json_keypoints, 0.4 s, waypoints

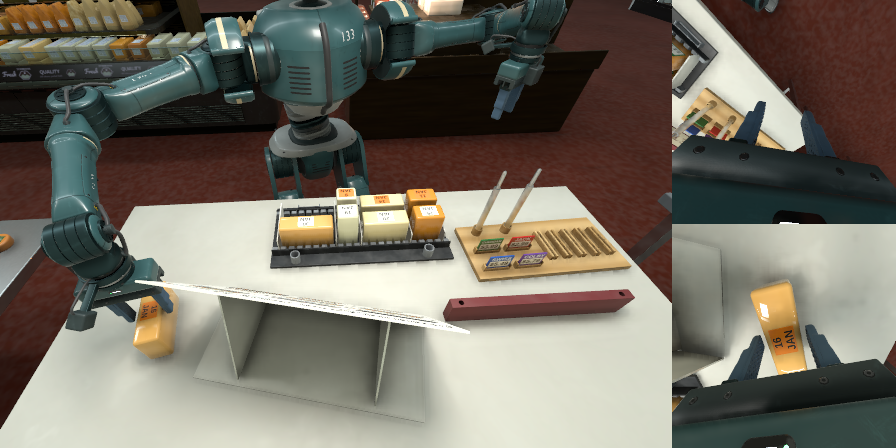R 496 -473 75, 0 0 -100, -5 -100 0, 57. L 301 420 231, 0 1 -100, -36 93 1, 49. Base. Camera 868 -210 595, -66 20 -73, 31 95 -2
{"right": {"points": [496.1, -472.8, 195.2, 497.9, -434.7, 75.1, 494.2, -511.4, 75.3]}, "left": {"points": [301.0, 418.9, 351.0, 288.4, 451.7, 231.2, 313.1, 387.4, 230.8]}, "base": [0.0, 0.0, 0.000]}

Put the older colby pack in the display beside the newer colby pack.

{"right": {"points": [495.5, -472.9, 181.4, 497.5, -434.7, 61.3, 493.7, -511.5, 61.4]}, "left": {"points": [300.9, 418.9, 351.0, 288.4, 451.7, 231.2, 313.1, 387.4, 230.8]}}
